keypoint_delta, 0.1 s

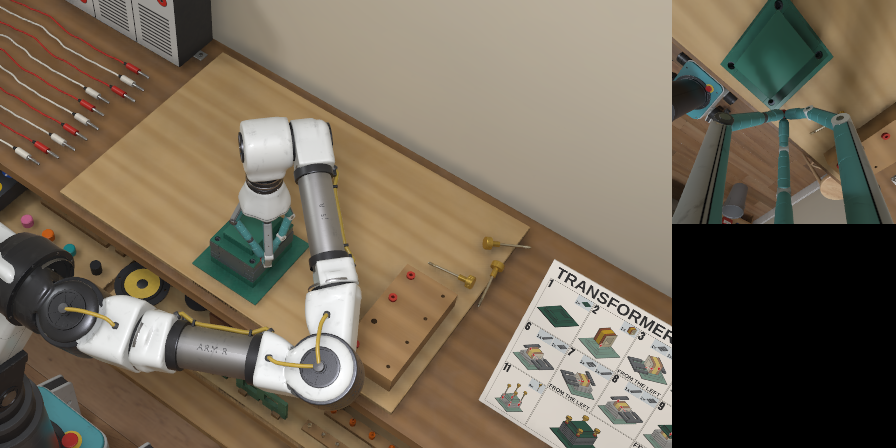R -36 1420 979, 1 100 0, 94 -1 -35, 3, tips 0 -7 198, 7 4 198, -8 4 199. Base. Camera 2343, 5 80 59, 100 -6 0

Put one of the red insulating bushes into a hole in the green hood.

R479506509501500499493501502t500504498i494497498m506496497 B500500500
